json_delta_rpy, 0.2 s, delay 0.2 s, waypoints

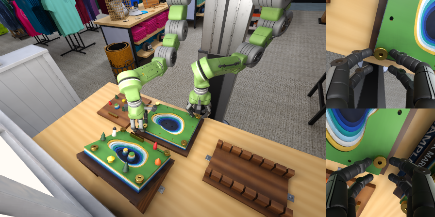R 591 -140 69, 2 -3 -100, 90 44 0, 31, tips 18 -24 146, 18 24 147, -18 23 146, -18 -23 147. L 392 67 69, -3 -2 -100, 31 -95 1, 31, tips 18 24 147, 18 -24 147, -18 -23 146, -18 23 146. Base. Camera 873 235 622, -55 -44 -71, -54 83 -10

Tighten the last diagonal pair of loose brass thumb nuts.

{"right": {"position": {"x": 5.4, "y": 5.8, "z": 0.2}, "rotation": {"roll": 0.0, "pitch": 0.0, "yaw": 28.5}, "thumb": {"thumb_x": 0.0, "thumb_y": 0.0, "thumb_z": 0.9}, "index": {"index_x": 0.0, "index_y": 0.2, "index_z": -0.1}, "middle": {"middle_x": 0.0, "middle_y": 0.0, "middle_z": 0.3}, "ring": {"ring_x": 0.0, "ring_y": 0.6, "ring_z": 0.0}}, "left": {"position": {"x": 4.2, "y": -6.9, "z": 0.5}, "rotation": {"roll": 0.0, "pitch": 0.1, "yaw": 28.0}, "thumb": {"thumb_x": -0.3, "thumb_y": -0.1, "thumb_z": -0.6}, "index": {"index_x": 0.0, "index_y": 0.7, "index_z": -0.8}, "middle": {"middle_x": 0.0, "middle_y": -0.1, "middle_z": -0.1}, "ring": {"ring_x": 0.0, "ring_y": -0.4, "ring_z": -0.1}}, "base": {"forward": -0.1, "left": -0.4, "turn_left": 0.0}}
